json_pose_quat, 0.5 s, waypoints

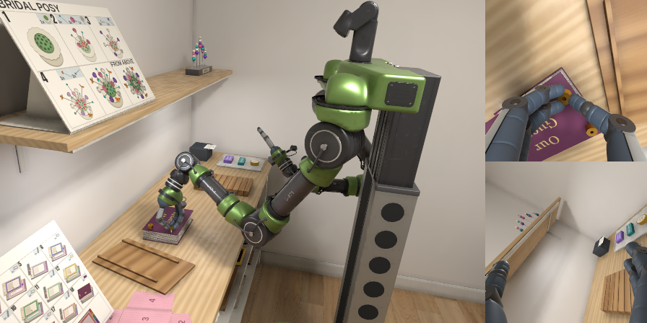R 318 -353 292, 59 -79 16, -35 -43 -83, 126, tips 0 -83 141, 12 82 142, -12 82 142. L 589 57 74, 0 0 -100, 62 78 0, 4, tips 0 12 143, 12 -11 146, -12 -8 146. Base. Camera 155 1094 760, 17 -92 -36, -98 -20 6
{"right": {"position": [0.318, -0.353, 0.292], "rotation": [0.027, -0.367, 0.533, -0.762], "gripper": 0.126, "thumb": [0.000, -0.083, 0.141], "index": [0.012, 0.082, 0.142], "middle": [-0.012, 0.082, 0.142]}, "left": {"position": [0.589, 0.057, 0.074], "rotation": [0.000, 0.331, 0.944, -0.001], "gripper": 0.004, "thumb": [0.000, 0.012, 0.143], "index": [0.012, -0.011, 0.146], "middle": [-0.012, -0.008, 0.146]}, "base": [0.000, 0.000, 0.000]}

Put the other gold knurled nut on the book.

{"left": {"position": [0.590, 0.056, 0.072], "gripper": 0.000, "thumb": [0.000, -0.007, 0.134], "index": [0.012, 0.010, 0.135], "middle": [-0.012, 0.012, 0.135]}}
